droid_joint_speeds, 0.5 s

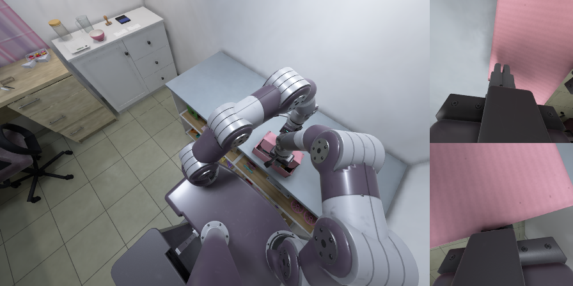R joints -35 22 48 84 -27 30 59, 384 -23 79, 10 -21 -97, 1 -98 21, 3. L joints -17 39 22 76 0 42 -71, 505 54 127, 0 0 -100, -100 -3 0, 5. Torso joints 737. Base. Camera -14 44 792, 32 32 -89, 70 -71 0

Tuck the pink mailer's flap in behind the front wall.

[0.00, 0.00, 0.00, 0.00, 0.00, 0.00, 0.00, 0.93, -0.06, 0.02, 0.07, 0.04, 0.00, -0.13, 0.06, 0.92, 0.000, 0.000, 0.000, 0.000]
